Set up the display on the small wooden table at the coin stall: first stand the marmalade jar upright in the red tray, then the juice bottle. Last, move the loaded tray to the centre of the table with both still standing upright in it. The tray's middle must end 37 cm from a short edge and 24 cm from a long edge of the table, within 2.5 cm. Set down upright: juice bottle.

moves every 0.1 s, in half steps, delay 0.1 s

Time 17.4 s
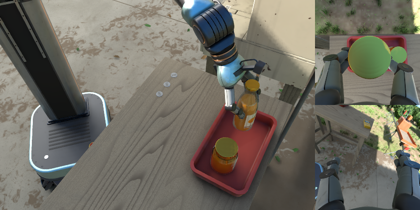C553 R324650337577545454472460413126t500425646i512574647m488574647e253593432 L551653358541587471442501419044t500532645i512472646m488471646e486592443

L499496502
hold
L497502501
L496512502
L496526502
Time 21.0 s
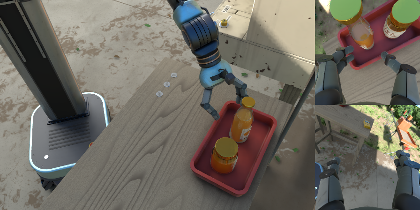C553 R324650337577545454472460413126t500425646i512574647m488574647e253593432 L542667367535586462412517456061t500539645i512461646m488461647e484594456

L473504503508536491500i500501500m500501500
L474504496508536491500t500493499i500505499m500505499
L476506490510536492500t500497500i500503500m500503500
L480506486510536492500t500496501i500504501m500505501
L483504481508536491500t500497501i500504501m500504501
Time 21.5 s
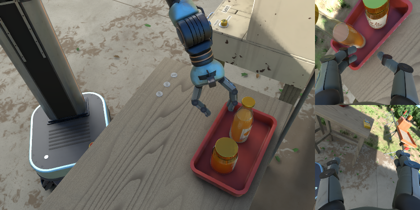C553 R324650337577545454472460413126t500425646i512574647m488574647e253593432 L535669367529586459404527490046t500531645i512468646m488468646e483594459

L485502477508538491500i500504500m500505500
L488502477510536492500t500494499i500504499m500504499
L489502475510536492500t500490497i500507498m500508498
L489502475508536491500t500501500i500501500m500501500
L491500476508536491500t500504501
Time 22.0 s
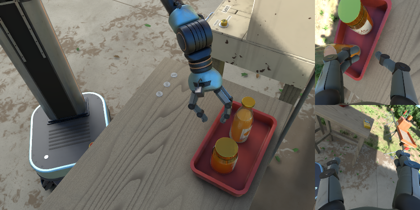C553 R324650337577545454472460413126t500425646i512574647m488574647e253593432 L531670361522588457409534524034t500524645i512473646m488474646e481596453

L495498481507530492500
L496498484506522494500
L496500491505516496500
L497498494502510497500
L498498499
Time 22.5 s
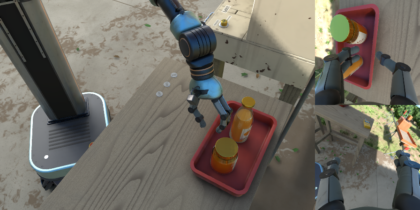C553 R324650337577545454472460413126t500425646i512574647m488574647e253593432 L530671356517589458420537546037t500528646i512473646m488474646e480598446

hold
hold
L499508502t500498500i500501500m500501500
L498520499t500493498i500505499m500505499
L497536498t500495500i500504500m500505500
L497548498t500496500i500504500
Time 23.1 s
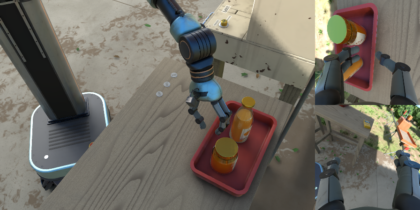C553 R324650337577545454472460413126t500425646i512574647m488574647e253593432 L529673355517589458421538549034t500526645i512474646m488475646e479599444

L496548500t500498501i500503501m500503501
L497538501t500498500i500501500m500501500
L497524501t500489497i500508498m500508498
L500512500t500495500i500505500m500505500
L499506502
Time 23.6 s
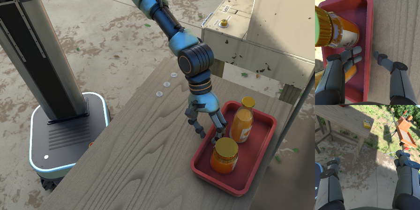C553 R324650337577545454472460413126t500425646i512574647m488574647e253593432 L529684354517589458421538549023t500520645i512479646m488480646e475601438

Lt500499501i500502501m500503501
Lt500497501i500504501m500504501
Lt500496500i500504500m500505500
Lt500496500i500505500m500505500
Lt500495500i500505500m500506500
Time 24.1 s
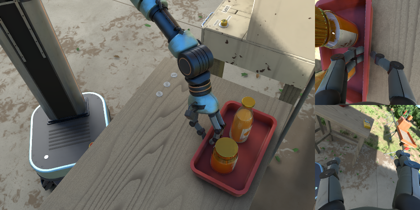C553 R324650337577545454472460413126t500425646i512574647m488574647e253593432 L529685354517589458421538549012t500514645i512485647m488486647e475601437

Li500505500m500505500
Lt500501500i500505500m500506500
Lt500497499i500503499m500503499
Lt500487494i500510496m500509496
L499500502t500477488i500516492m500515492
Lt500474485i500519490m500518490
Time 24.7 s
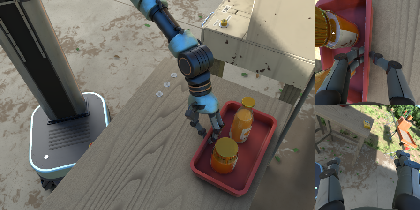C553 R324650337577545454472460413126t500425646i512574647m488574647e253593432 L529685354517589458421538549001t500510645i512491647m488493647e475601437

Lt500476486
L496498500i500520490m500519490
L492496498
L481496496500502500500
L474496494
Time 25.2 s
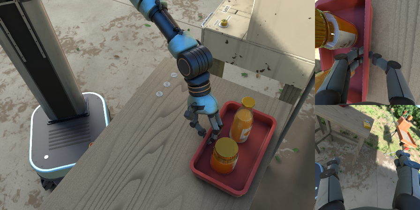C553 R324650337577545454472460413126t500425646i512574647m488574647e253593432 L528685354517589458421538549000t500508644i512491646m488494646e475601437

L463496492500502500500
L455496490
L445498486498504499500
L439498485
L432496485500504500500
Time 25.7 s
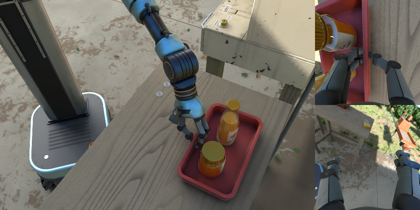C553 R324650337577545454472460413126t500425646i512574647m488574647e253593432 L517685351516589457422538550000t500508644i512491647m488494646e471604440

L425496486500504500500
L422498487500506500500
L424498488
L429498491500504500500i500522489
L435498492500504500500
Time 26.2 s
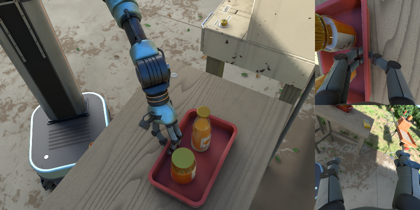C553 R324650337577545454472460413126t500425646i512574647m488574647e253593432 L498685347514589457424537553000t500508644i512491647m488495646e462610443

L443498494500504500500
L452498495498504499500
L462498498
L468496500500502500500
L479498499
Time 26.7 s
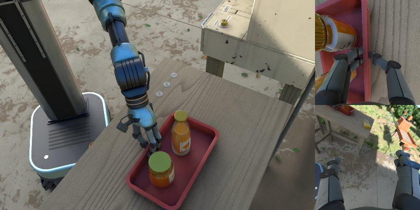C553 R324650337577545454472460413126t500425646i512574647m488574647e253593432 L485685345514589457425538555000t500508644i512491647m488494646e453614444

L487498499
hold
L497498501
hold
hold
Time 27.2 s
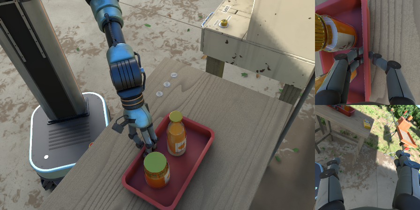C553 R324650337577545454472460413126t500425646i512574647m488574647e253593432 L482685345513589457425537555000t500508644i512491647m488495646e451614444

L499496502t500488495i500512495m500509496
Lt500499500i500501500m500501500
L499496502t500501500i500499500m500499500
L499496502t500502500i500497500m500497500
Lt500503499i500497499m500497499
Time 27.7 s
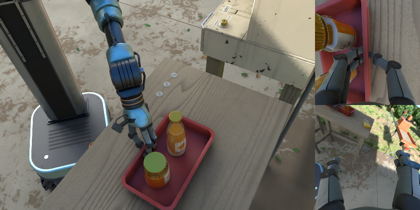C553 R324650337577545454472460413126t500425646i512574647m488574647e253593432 L482685345513589457425537555002t500510645i512488648m488493647e451614444

Lt500508499i500493499m500490499
Lt500511500i500492499m500488500
L501496503t500508501i500494500
L501488503m500495501
L498476503
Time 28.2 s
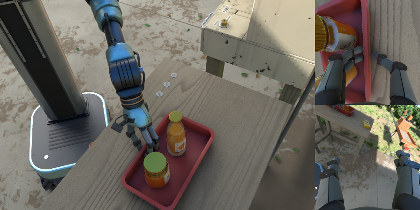C553 R324650337577545454472460413126t500425646i512574647m488574647e253593432 L482684345513589457426538555022t500520645i512481646m488481646e451614444

L492452505
L483432509t500503500i500497500m500497500
L470418515
L458414520t500504500i500496500m500496500
L455428522t500504500i500495500m500495500
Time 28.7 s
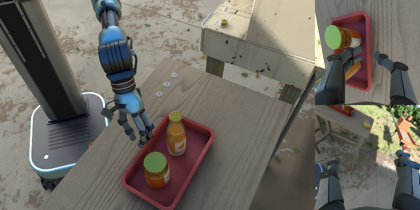C553 R324650337577545454472460413126t500425646i512574647m488574647e253593432 L477668347513589457426538555028t500523645i512478647m488478647e452614449

L460448521501500498500
L471464513t500505500i500494500m500495500
L483478509i500496500
L492490505
hold
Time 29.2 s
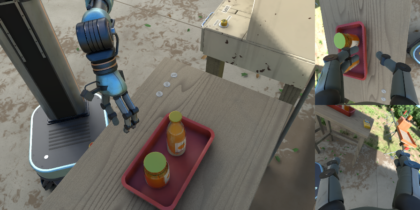C553 R324650337577545454472460413126t500425646i512574647m488574647e253593432 L469657351514589457426538555040t500529646i512471647m488472647e449615454

Lt500501500
hold
hold
hold
hold
L502500501
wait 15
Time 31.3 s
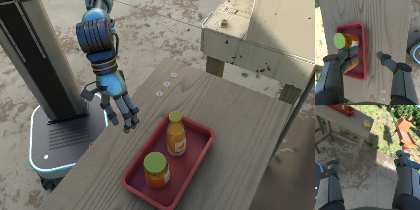C553 R324650337577545454472460413126t500425646i512574647m488574647e253593432 L470658351514589457426538555042t500530646i512471647m488471647e449615454

done
